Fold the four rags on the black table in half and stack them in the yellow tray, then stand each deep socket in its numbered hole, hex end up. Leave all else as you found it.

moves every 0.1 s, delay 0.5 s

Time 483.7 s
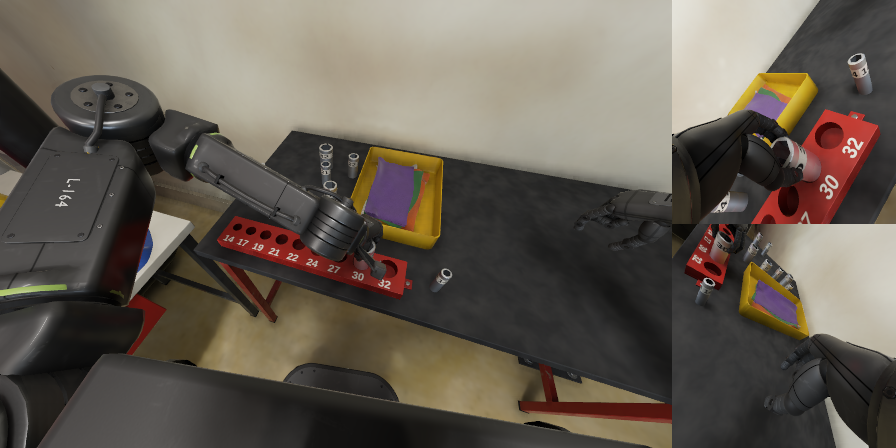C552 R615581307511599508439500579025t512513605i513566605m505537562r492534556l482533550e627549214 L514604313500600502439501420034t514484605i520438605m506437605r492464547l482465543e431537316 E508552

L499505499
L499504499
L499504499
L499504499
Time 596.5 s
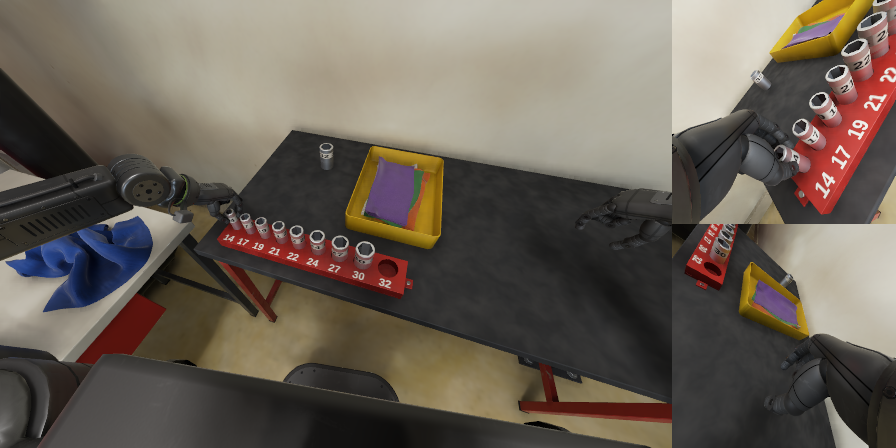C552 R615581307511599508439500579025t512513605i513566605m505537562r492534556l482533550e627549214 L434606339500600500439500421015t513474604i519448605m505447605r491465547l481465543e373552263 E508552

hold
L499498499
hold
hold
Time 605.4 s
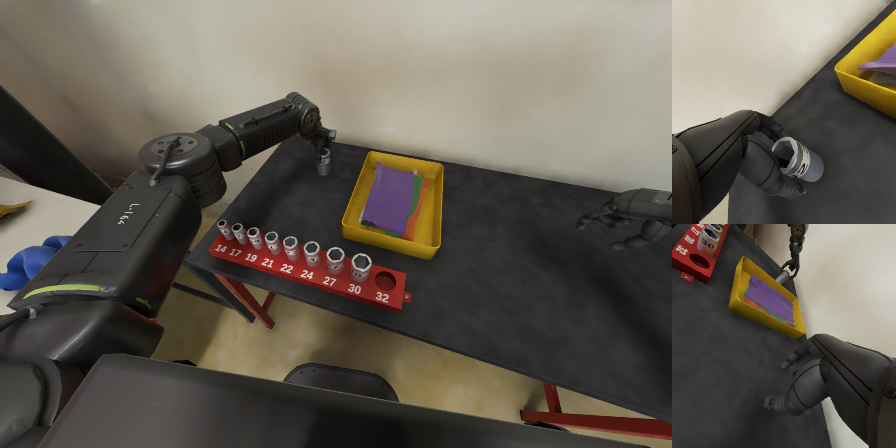C552 R615581307511599508439500579025t512513605i513566605m505537562r492534556l482533550e627549213 L488608404500600500469500405057t512496604i520426605m505426605r491466555l482467549e440556319 E508552

Lt500494500l501501500
Lt501482499i499510500m500508499r500500498l501500499
Lt500496500i500503500m500502500r501500500l500499500
Li500502500m500501500l500500501
Lm500501501r500500501l500500501
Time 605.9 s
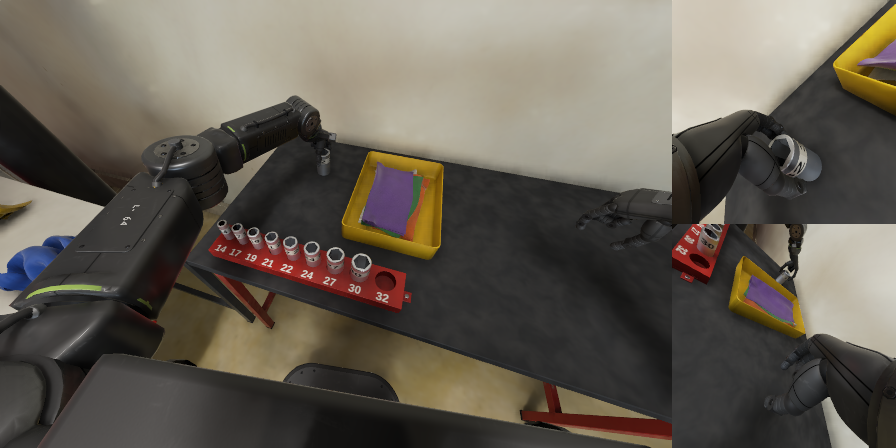C552 R615581307511599508439500579025t512513605i513566605m505537562r492534556l482533550e627549213 L488609404500600500470500405057t512496604i520426605m505426605r491466555l482467549e441557319 E508552

Lt500499500i500503500
Lt500494500m500503500
Lt502479496i499510499m500509498r500500498l500500498
Lt503468490i499516497m500515495
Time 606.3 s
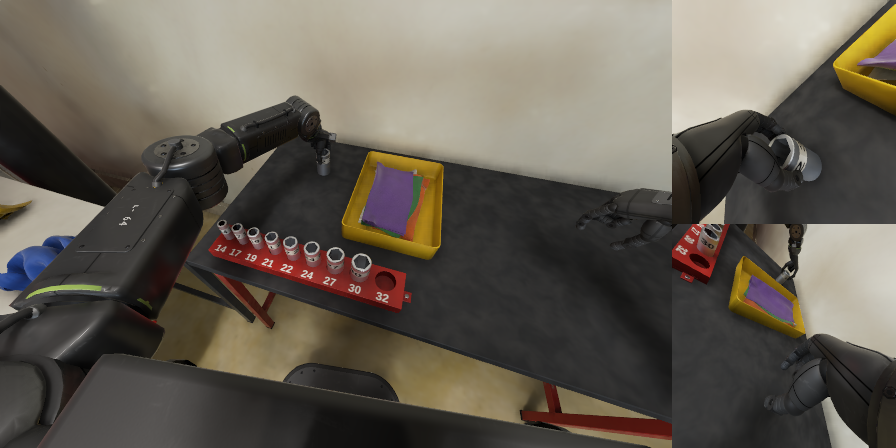C552 R615581307511599508439500579025t512513605i513566605m505537562r492534556l482533550e627549213 L488609404500600500470500405041t513486604i519433605m505432604r491466554l482467549e441557319 E508552

Lt503467488i499518496m499516495r500500497l501500498
Lt503465487i498520495m499518494l501500498
Lm499519495r500500498
Lr500500498l500500498
Li498520496r500500498l500500498
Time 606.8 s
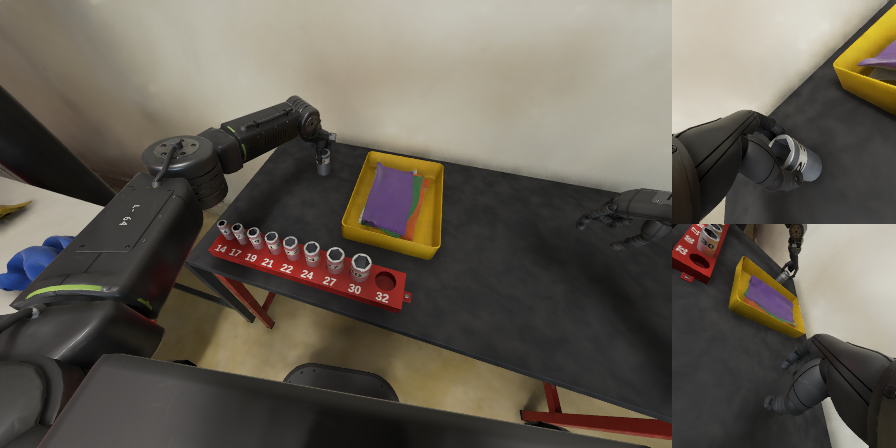C552 R615581307511599508439500579025t512513605i513566605m505537562r492534556l482533550e627549213 L488609404500600500470500405039t513485604i520434605m505433605r492466555l482467550e441557319 E508552

hold
Lt503465486r500500498l500500498
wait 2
Lr500499498l500499499
hold
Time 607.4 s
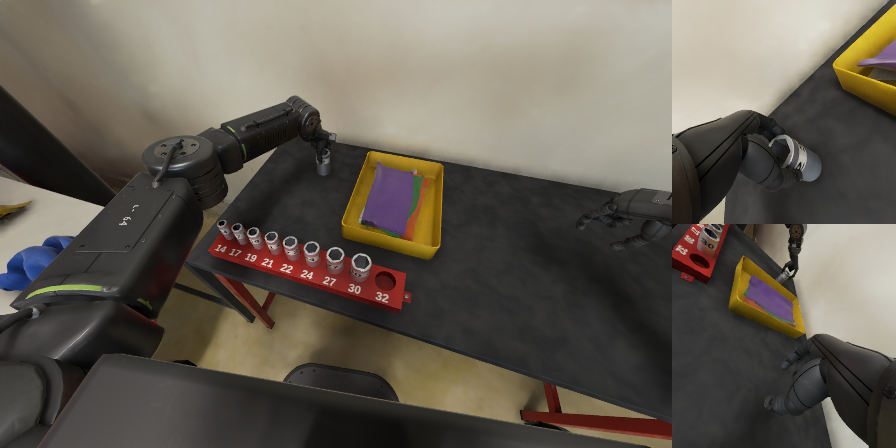C552 R615581307511599508439500579025t512513605i513566605m505537562r492534556l482533550e627549213 L488609404500600500469500405036t513484604i520435605m504434605r492466550l482467546e441557319 E508552

L498499498
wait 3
L498495498
L498490499t502466487r499499499l500499499
L498482499
L499474499
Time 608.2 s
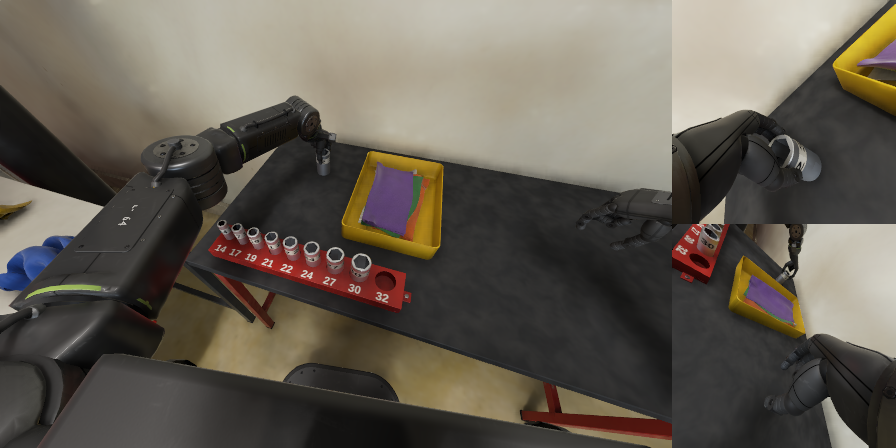C552 R615581307511599508439500579025t512513605i513566605m505537562r492534556l482533550e627549213 L488609404500600500469500405036t513483604i520435605m504434605r492465548l482466543e440557319 E508552

L500466498
L500460497
L500457494e496477499
L501457491t503467488i498519495m501518494r500499500
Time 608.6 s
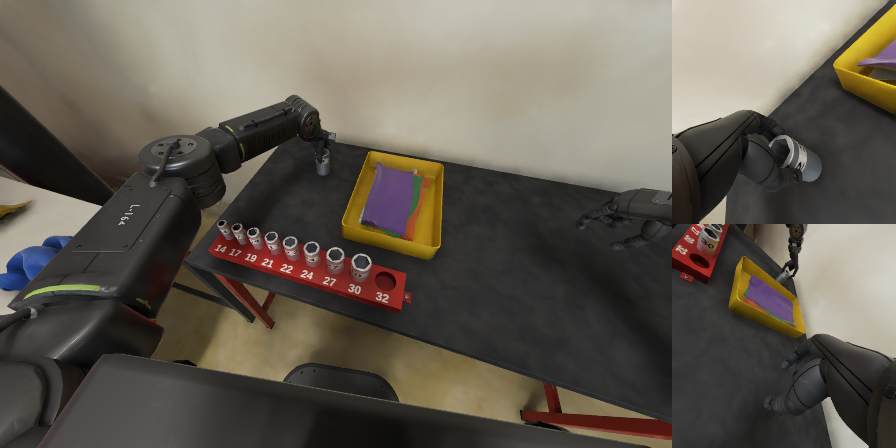C552 R615581307511599508439500579025t512513605i513566605m505537562r492534556l482533550e627549213 L487608404500600500469499405036t512483604i520435605m504434605r492465547l482465543e440556318 E508552

L503459486
L505462481
L508468475
L510475470500501500500
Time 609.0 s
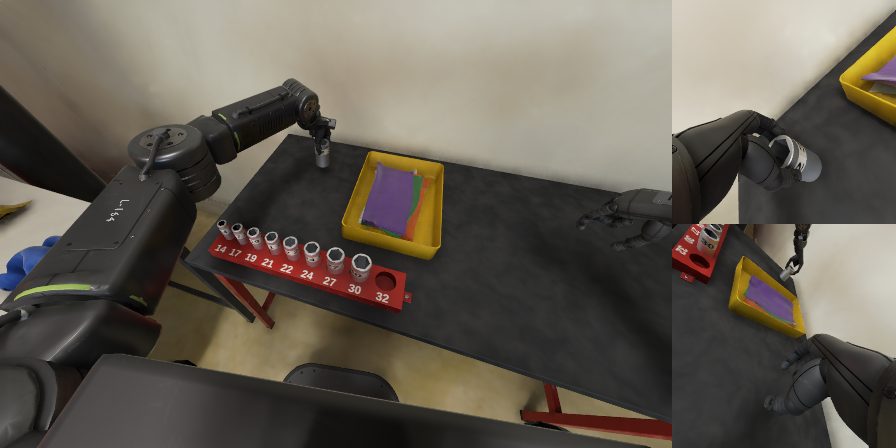C552 R615581307511599508439500579025t512513605i513566605m505537562r492534556l482533550e627549213 L488599404500600500470500405036t512483604i520435605m504434606r491465547l482465543e439553318 E508552

L511483465500503500500
L512491463500505499500
L512495462500506499500
L513497461500506499500e483496495
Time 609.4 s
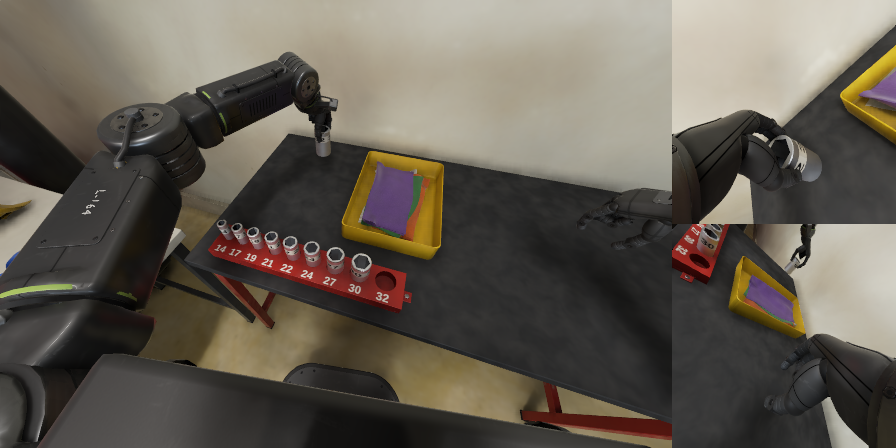C552 R615580307511599508439500579025t512513605i513566605m505537562r492534556l482533550e627549213 L489587400500600500470500405036t512484604i520435605m506434605r491464547l482465543e436545318 E508552

L513498460499505500500e486494495
L513498460499505500500e489494496
L513499460499505500500e490495496
L513498461500505500500
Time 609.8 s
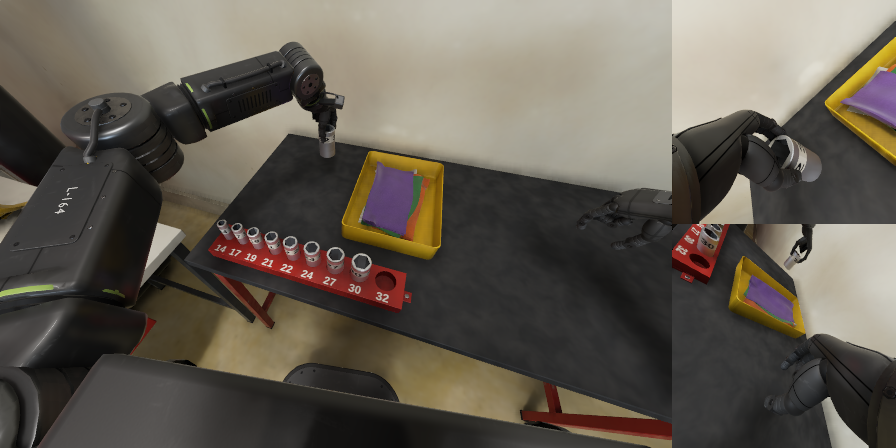C552 R615580307511599508439500579025t512513605i513566605m505537562r492534556l482533550e627549213 L493582390500600500467500406036t512484604i520435605m506434605r491464547l482465543e430542316 E508552

L513498460500505500500
L513498460500505500500
L513498460499505500500
L514498461499505500500
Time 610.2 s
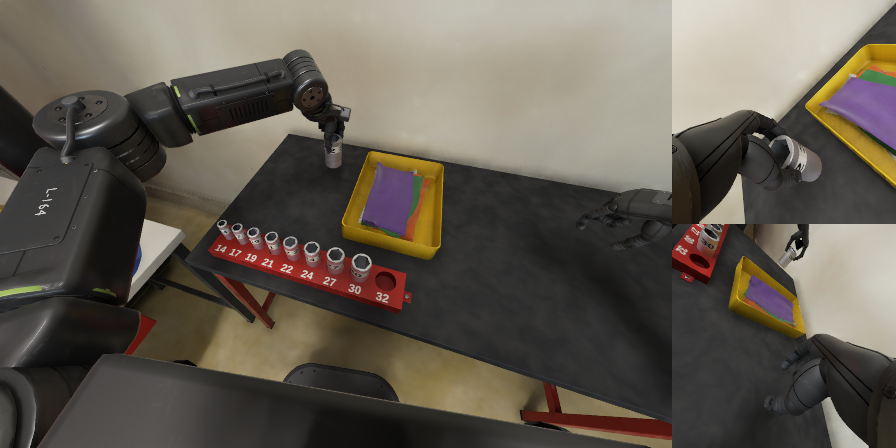C552 R615581307511599508439500579025t512513605i513566605m505537562r492534556l482533550e627549213 L497582378500600500462500408036t512484604i520435605m506434605r491464547l482465543e424540315 E508552

L514498461499505500500
L513498461500505500500t505467488i499518496m499517495e499495499
L513498460500505500500e502496500
L513498460500505500500e502495500
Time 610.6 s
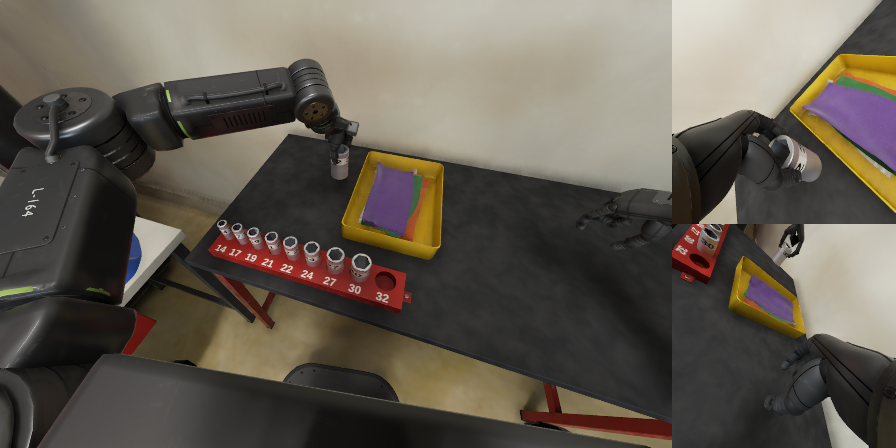C552 R615581307511599508439500579025t512513605i513566605m505537562r492534556l482533550e627549213 L501582366500600501457501410036t511484604i520435605m506434605r491464547l482465543e422539314 E508552

L513498461500505500500e504497501
L513498461499505500500e505495501
L513498461499506500500e507492501
L513498461499505500500t504468489m500516495e509484500
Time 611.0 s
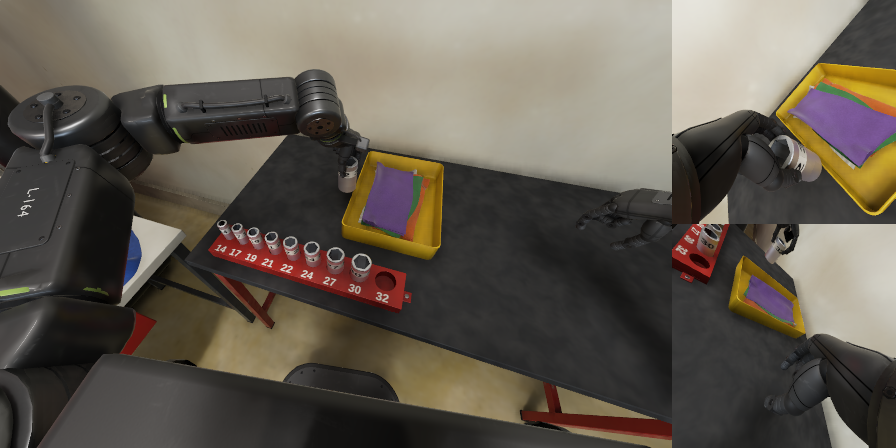C552 R615581307511599508439500579025t512513605i513566605m505537562r492534556l482533550e627549213 L506582354500600500452500412036t512484604i520435605m505434606r491464547l482465543e421539313 E508552

L513498461500505500500e510483500
L513498460500505499500e512485500
L513498460500505500500e514480499
L513498461500505500500i497517496e517478498
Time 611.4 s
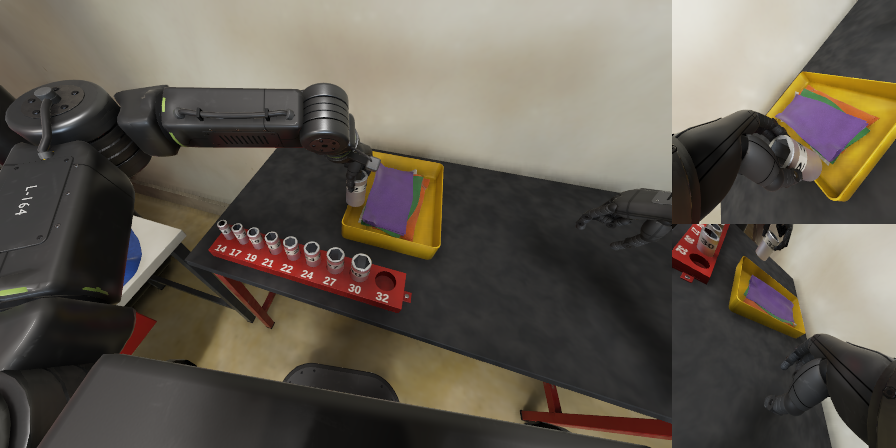C552 R615581307511599508439500579025t512513605i513566605m505537562r492534556l482533550e627549213 L511582342500600501448500415036t513484604i521435605m505434606r491464547l482465543e422537314 E508552

L513498461500505500500e517481499
L513498461499505500500e518486500
L513498461499505500500i498518496e520482498
L513498461500505500500t503467488e522479497
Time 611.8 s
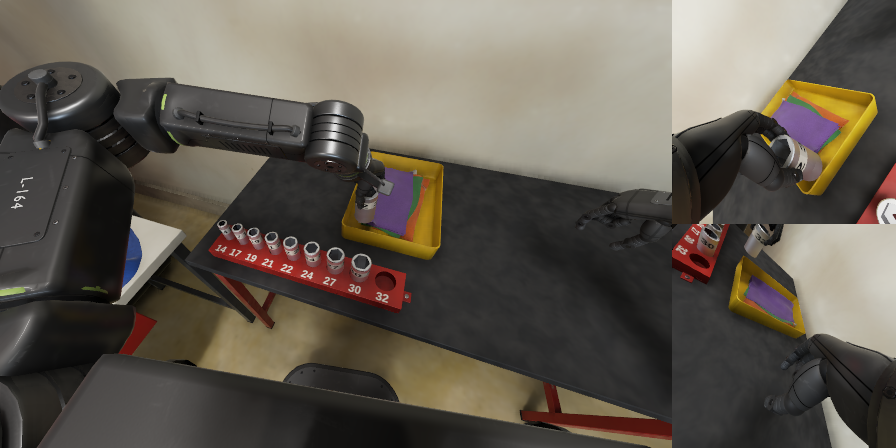C552 R615581307511599508439500579025t512513605i513566605m505537562r492534556l482533550e627549213 L515582330500600501443501418036t513484604i521435605m506434605r491464547l482465543e425533314 E508552

L513499461500506500500e523481497
L512500462500506500500e523489499
L510508467e522498502
L508518473500503499500e522507505
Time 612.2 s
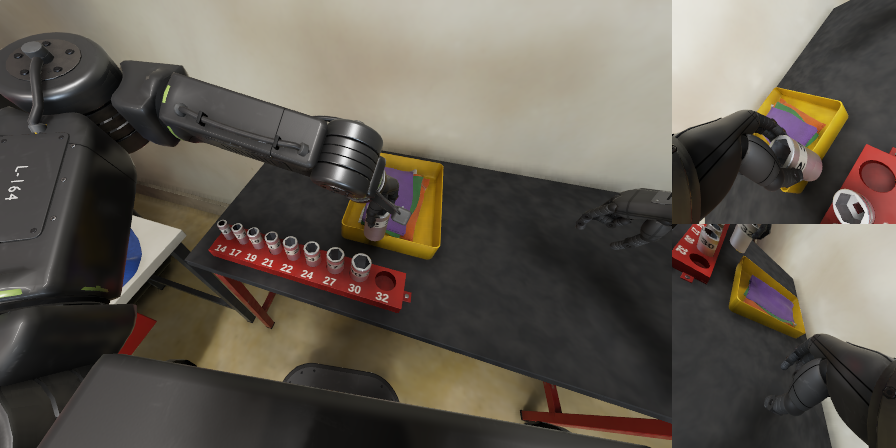C552 R615581307511599508439500579025t512513605i513566605m505537562r492534556l482533550e627549214 L519582318500600500439500421037t513484605i520435605m505434605r491464547l482465543e430527314 E508552

L505528483e519514507
L502533490e515519508
L500534496e510522508
L499530498e508520506
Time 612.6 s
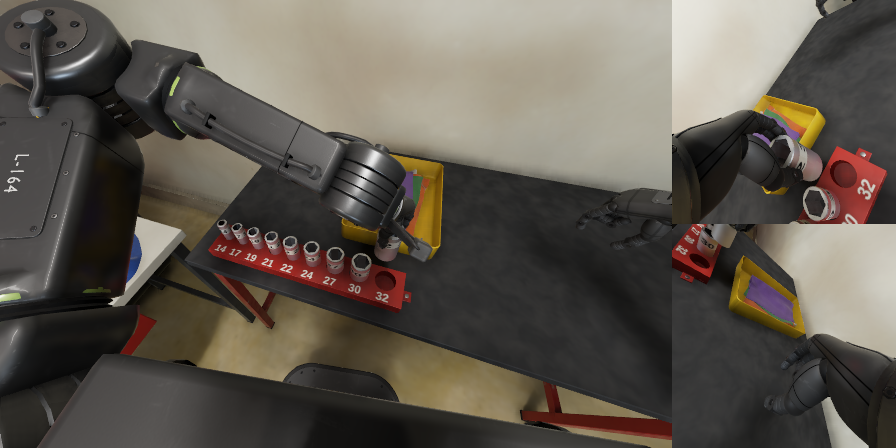C552 R615580307511599508439500579025t512513605i513566605m505537562r492534556l482533550e627549214 L524583307500600501434500425037t513484604i520435605m505434605r491464547l482465543e437522313 E508552

L499524499e506517505
L499518499e505512503
L499510499500500500500
hold
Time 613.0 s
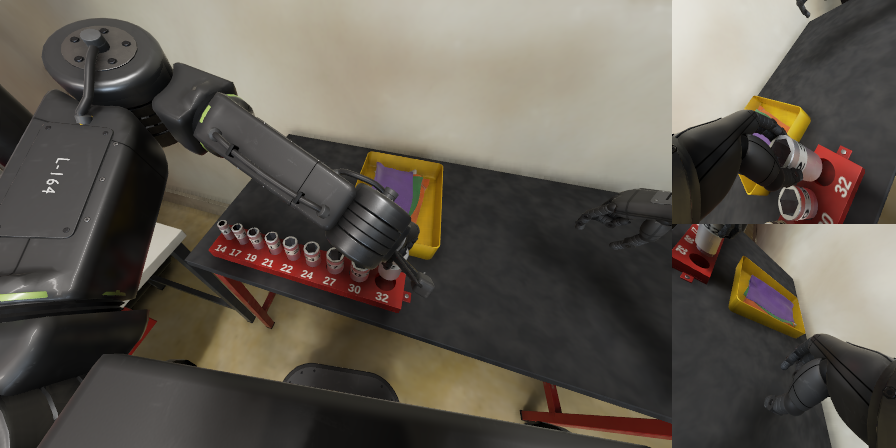C552 R615581307511599508439500579025t512513605i513566605m505537562r492534556l482533550e627549214 L526592301500600501433501426037t513484604i520435605m505434605r491464547l482465543e443525315 E508552

hold
hold
hold
hold
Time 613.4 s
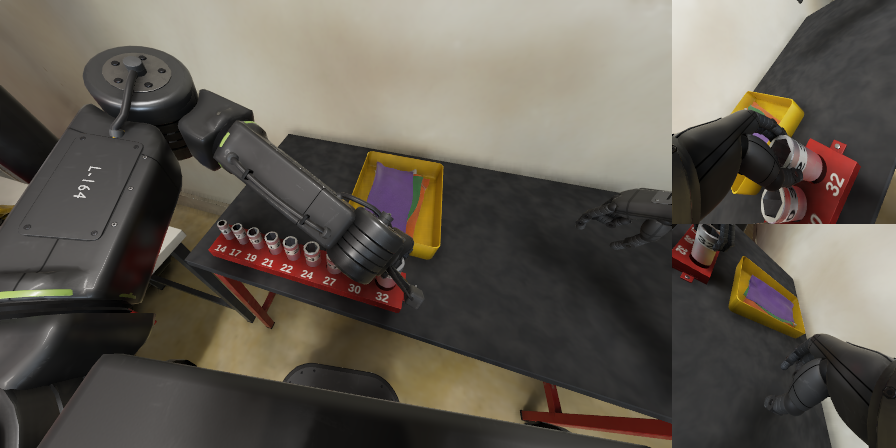C552 R615581307511599508439500579025t512513605i513566605m505537562r492534556l482533550e627549214 L526600301501600500433501426037t513484604i520435605m505434605r491464547l482465543e445531317 E508552

L499498498t502467488
L500498498500500501500
L500499498
L499500499
L499502499
L499503499
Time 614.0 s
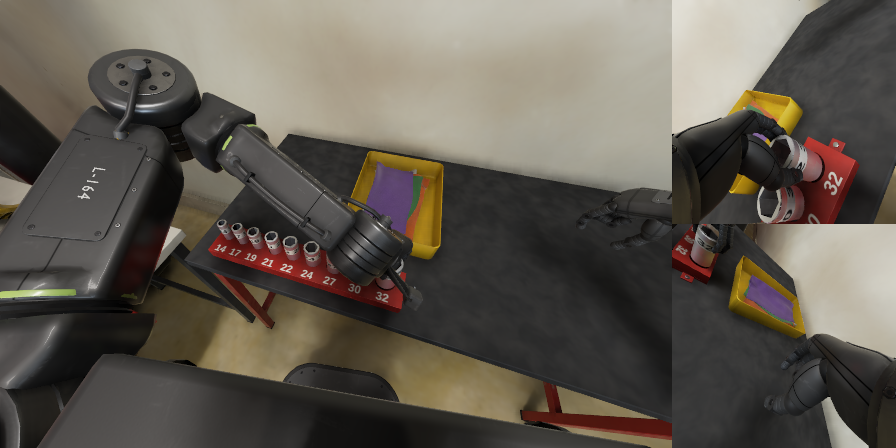C552 R615580307511599508439500579025t512513605i513566605m505537562r492534556l482533550e627549214 L526600301500600500433500426037t513484604i520435605m505434605r491464547l482465543e446531317 E508552

L499504499
L499504499
L499505499
L499505499
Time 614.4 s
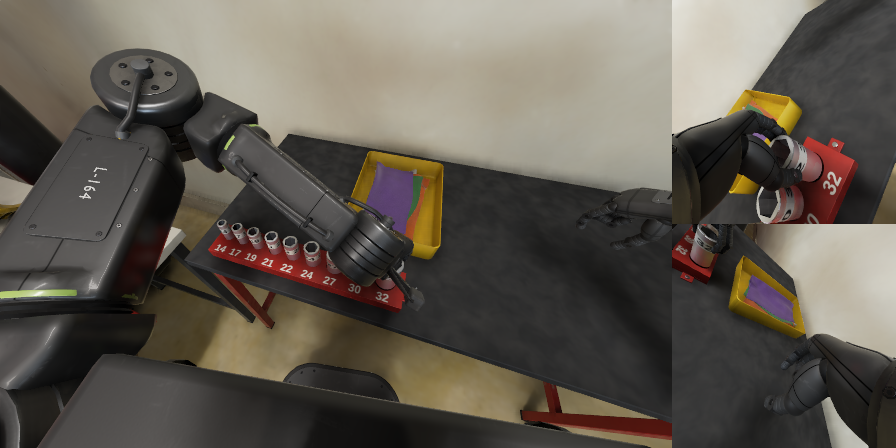C552 R615580307511599508439500579025t512513605i513566605m505537562r492534556l482533550e627549214 L526601301499600500433500426037t512484604i520435605m505434606r491464547l482465543e446531317 E508552

L499505499
L499505499
L499504499
L499504499
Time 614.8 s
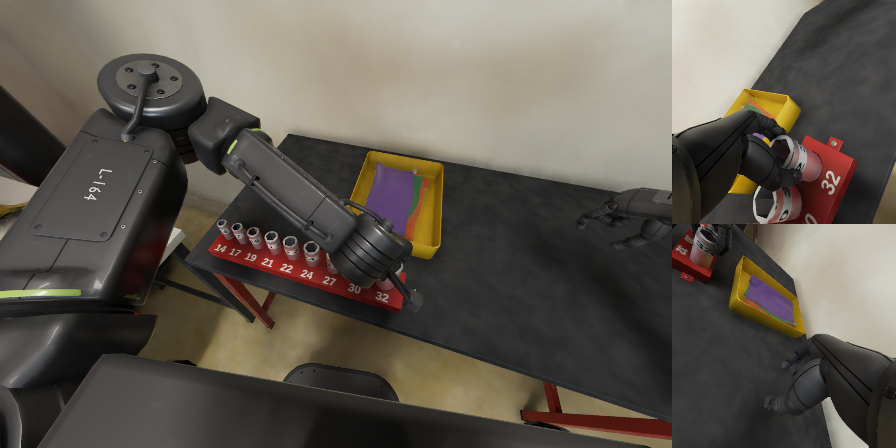C552 R615580307511599508439500579025t512513605i513566605m505537562r492534556l482533550e627549214 L526602301499600500433500426037t512484604i520435605m505434606r491464547l482465543e447533317 E508552

L499504499
L499505499
L498505499
L498505499
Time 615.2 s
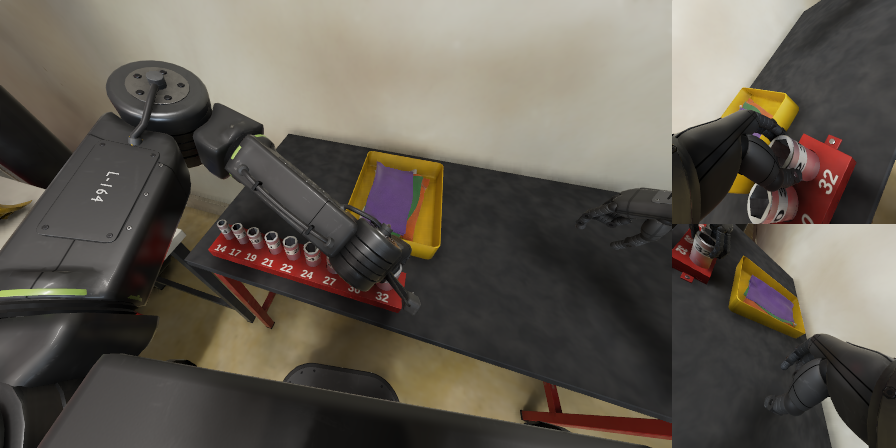C552 R615580307511599508439500579025t512513605i513566605m505537562r492534556l482533550e627549214 L526605301499600500433499426037t512484604i520435605m505434606r491464547l482465543e447534318 E508552

L499504499
L499505499
L499498499
hold
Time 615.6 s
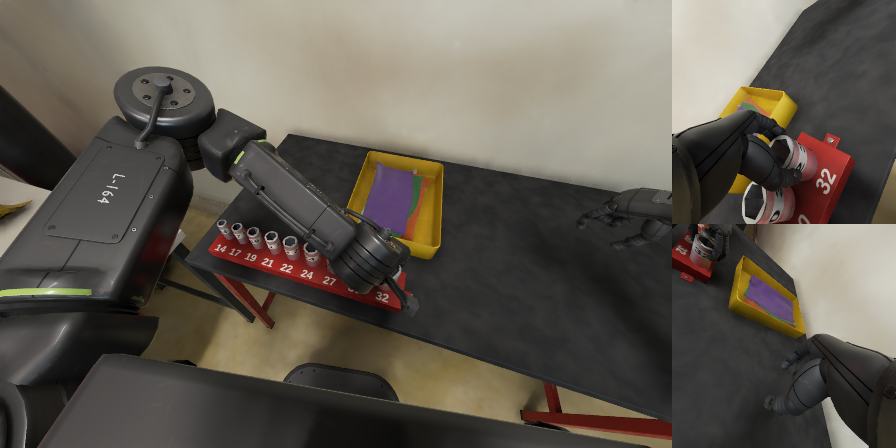C552 R615580307511599508439500579025t512513605i513566605m505537562r492534556l482533550e627549214 L526607301499600500433500426037t512484604i520435605m505434606r491464547l482465543e448536318 E508552

hold
hold
hold
hold
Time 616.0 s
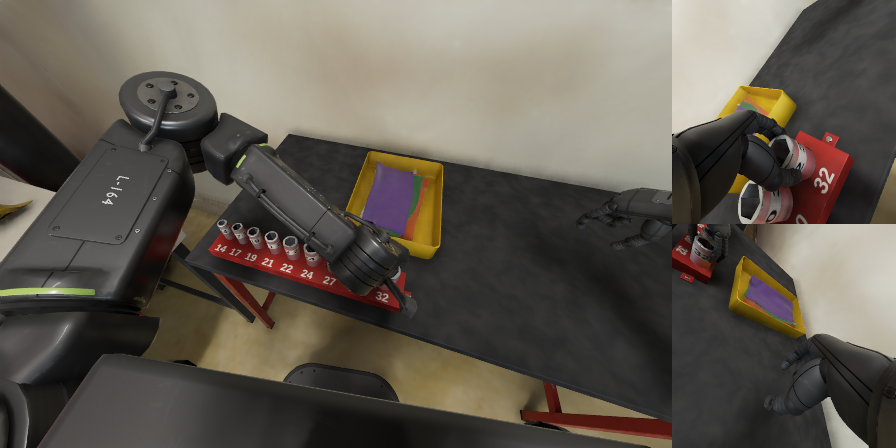C552 R615580307511599508439500579025t512513605i513566605m505537562r492534556l482533550e627549214 L526608301500600500433500426036t512484604i520435605m505434605r491464547l482465543e448537318 E508552

L499500500t502478494i499512498m500511497
Lt500495500i500503500m500503500
Lt500501500i500499500m500499500
Lt500501500i500498500m500498500
Lt500501500i500498500m500498500
Lt500501500i500498500m500498500
Lt500506499i500495500m500495500r500501501l500500501
Lt500507500
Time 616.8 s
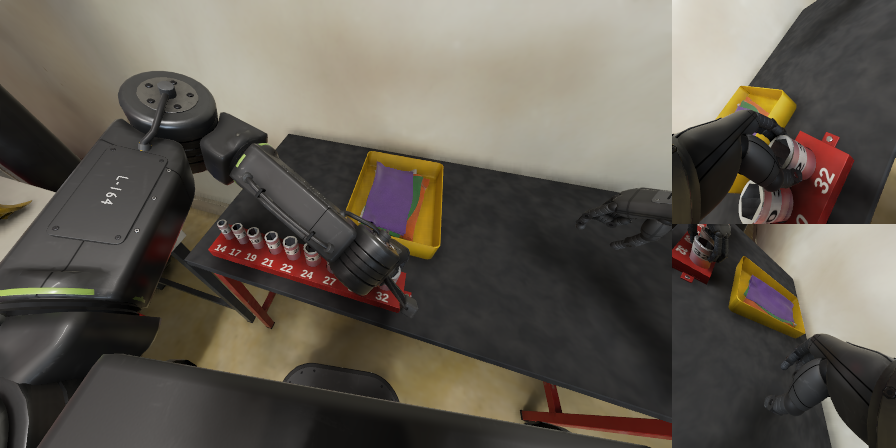C552 R615580307511599508439500579025t512513605i513566605m505537562r492534556l482533550e627549214 L526607301499600500433500426039t512485605i520435606m505434606r491464547l482465543e448537318 E508552

Lt500505500i500498500m500498500r500502505l501502504
Lt500501500i500501500m500501500r500501504l501503504
Ll501502505
Lr500500502
hold
Lr500500502l500500501
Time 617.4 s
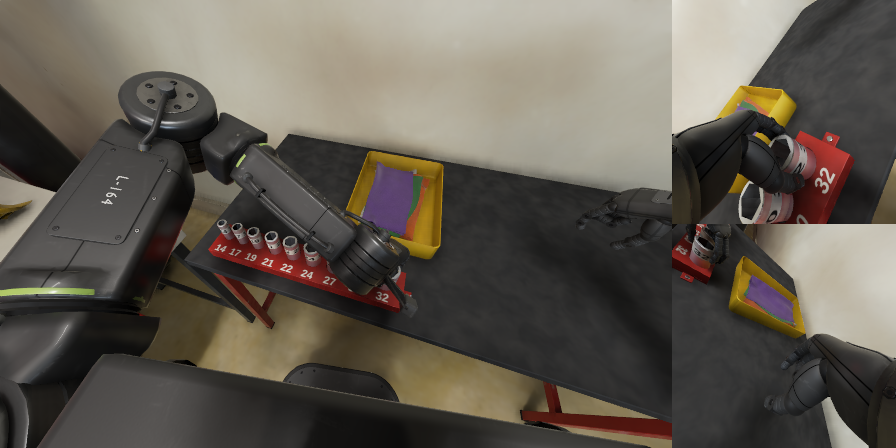C552 R615580307511599508439500579025t512513605i513566605m505537562r492534556l482533550e627549214 L526608301499600500433500426050t512491604i520429606m505428606r491465548l481465543e448537318 E508552

Ll500500501
Lr500500502
hold
L499498499
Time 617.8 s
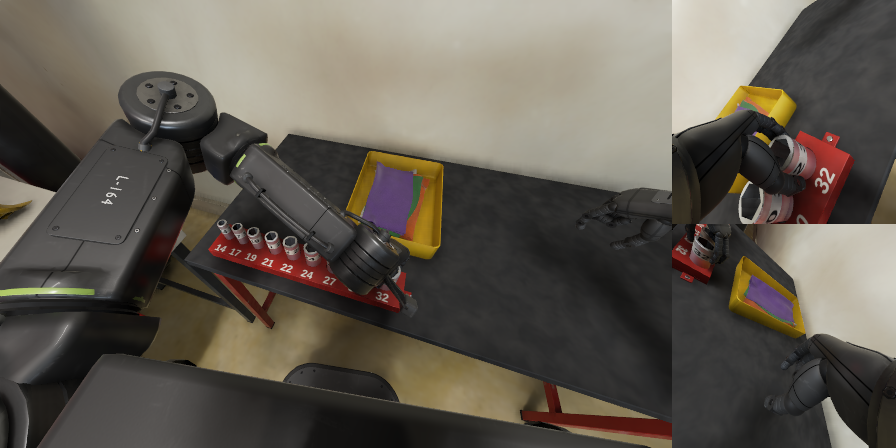C552 R615580307511599508439500579025t512513605i513566605m505537562r492534556l482533550e627549214 L526608301499600500433500426050t512492604i520430606m505429606r491466552l482468549e448537318 E508552

L499494499r500500501
L499488499
L499481499e497484497
L499474499e498471493
L500466498e498462490
L502461498t500503500i500497500m500498500e498461488
L506459497e500466488
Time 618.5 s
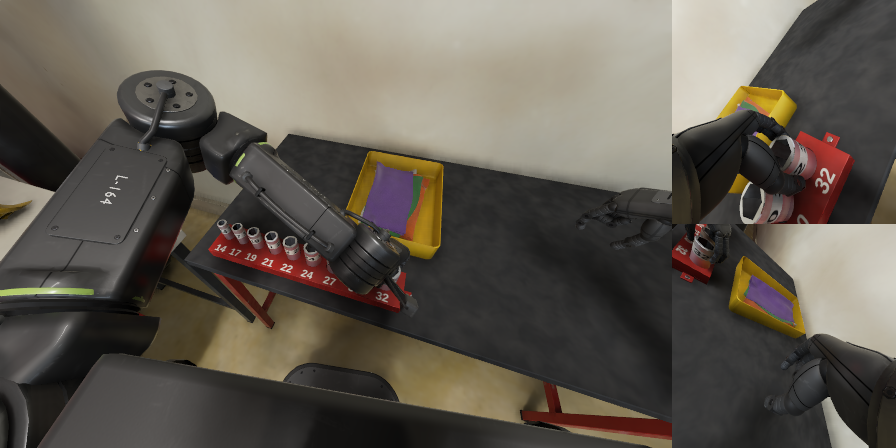C552 R615580307511599508439500579025t512513605i513566605m505537562r492534556l482533550e627549214 L526607301499600500433500426050t512492604i520430606m505429606r491466555l482468550e447537318 E508552

L510459496t500503500i500496500m500497500e503471489
L516461496t500504500i500496500m500496500
L521464496500502500500
L527468499500505499500t501504500i500497500m500496500
